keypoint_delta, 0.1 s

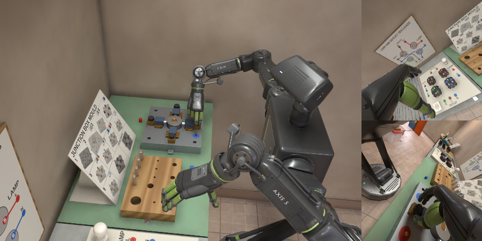R 117 1078 1328, -1 100 -1, -9 -1 -100, 36, tips 15 21 125, 24 72 125, 7 72 126, -10 40 66, -21 39 59. L 47 702 545, 0 100 0, 100 0 -9, 96, tips 15 12 123, 21 -106 124, 4 -106 125, -13 -107 122, -28 -104 102. Base. Camera 1173, 2 63 77, 100 -3 0

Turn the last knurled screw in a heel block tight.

R499501500477500493524500509t500500500i500500500m500500500r500500500l500500500 L499500500
